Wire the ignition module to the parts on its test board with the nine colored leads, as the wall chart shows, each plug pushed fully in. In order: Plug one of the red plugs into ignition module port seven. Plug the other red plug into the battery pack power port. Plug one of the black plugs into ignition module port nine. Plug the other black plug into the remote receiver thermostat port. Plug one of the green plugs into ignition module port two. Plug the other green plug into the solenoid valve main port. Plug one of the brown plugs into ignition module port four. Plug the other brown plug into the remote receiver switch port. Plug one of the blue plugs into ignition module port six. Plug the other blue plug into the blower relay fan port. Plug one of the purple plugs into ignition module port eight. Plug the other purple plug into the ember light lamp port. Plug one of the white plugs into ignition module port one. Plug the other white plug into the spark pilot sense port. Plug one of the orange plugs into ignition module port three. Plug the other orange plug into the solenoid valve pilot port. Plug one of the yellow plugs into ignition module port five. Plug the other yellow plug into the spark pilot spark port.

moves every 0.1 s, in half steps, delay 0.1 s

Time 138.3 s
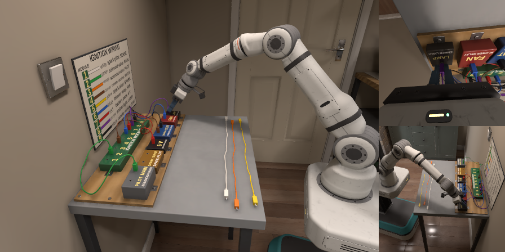C527 R470617510444583508486500401011e570535452

R500556500
R500558500
R500552500
R501530498498500493500
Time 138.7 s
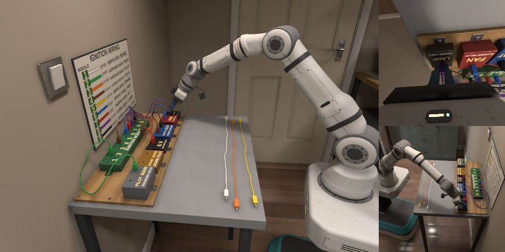C527 R470617510444582508486500401011e569535452

R501506498500500500500
R501500498
R501498498
hold
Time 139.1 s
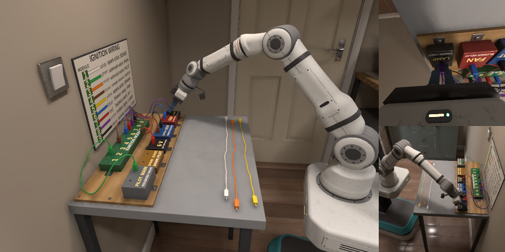C527 R470617510443582508486500401011e571534451

hold
R501498498500500500511
hold
hold
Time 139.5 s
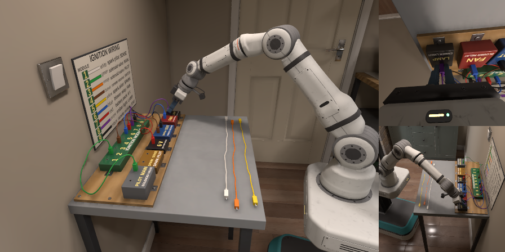C527 R470617509444582508486500401017e570534451

R502500501
hold
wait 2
R509486499
R520470497501498496500
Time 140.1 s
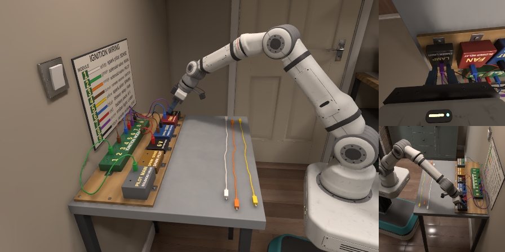C527 R470617509444582508486500401022e571534451

R536450496508490490500
R544438495514482480500
R554434492522474470500
R557438491527468461500
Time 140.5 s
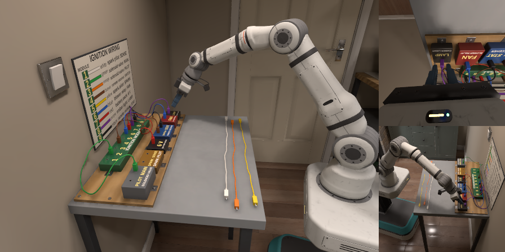C527 R477607509450586509494506400022e575529448

R560446488529466457500
R565454486531466456500
R570464479531464456500
R573472476531464456500
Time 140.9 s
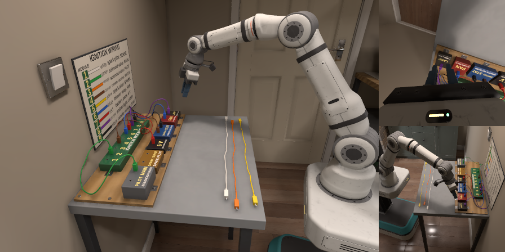C527 R490595506474595519523525406022e579524441

R571486475532464454500
R572498473530464453500
R570512472529464455500
R568522472531464456500
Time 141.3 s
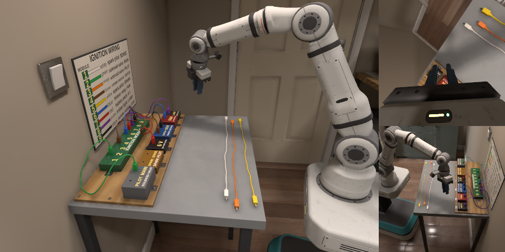C527 R506592501497593537556532424022e585518432

R564530472531464456500
R560536475529464455500
R557542478529464455500
R554548480530466458500
